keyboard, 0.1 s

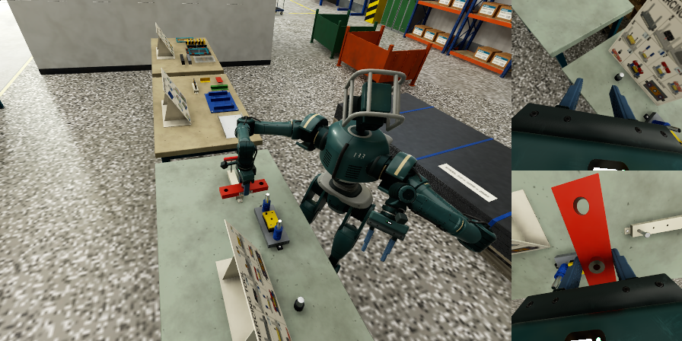R -1 818 841, 0 100 0, -33 0 94, 52. L 420 727 480, -36 74 -56, -84 0 55, 50. Base. Camera 1024, 4 65 76, 100 -6 0

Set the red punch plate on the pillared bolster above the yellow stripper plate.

R> d6 s2 q4 x10
